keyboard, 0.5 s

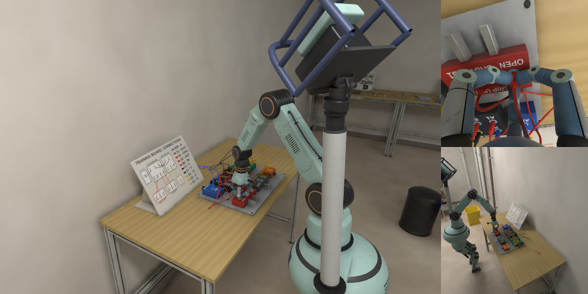R 98 784 1197, -1 100 0, -96 -1 -28, 6, tips 0 -12 131, 10 4 131, -10 5 131. Base. Camera 1661, 0 39 92, 100 0 0

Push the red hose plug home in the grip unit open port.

> r9 x6 thumb 0 2 -2 index -3 -1 -3 middle 3 -2 -4
